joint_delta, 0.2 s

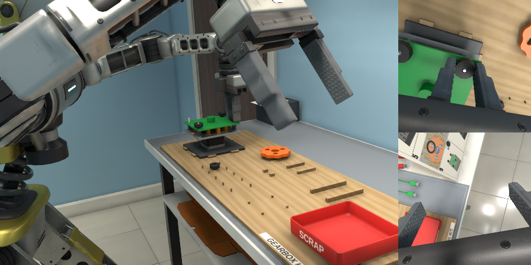R joints 126 70 -96 88 -110 102 -123, 470 -513 288, 37 -41 -83, -74 -67 0, 110. L joints 102 40 -96 87 99 -92 66, 499 206 106, 0 0 -100, 35 -94 0, 24. Torso joints 302. Base. Camera 328 -906 378, 6 96 -27, 99 -8 -8

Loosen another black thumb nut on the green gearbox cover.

R500499500499500501500500 L506499492499505503794490
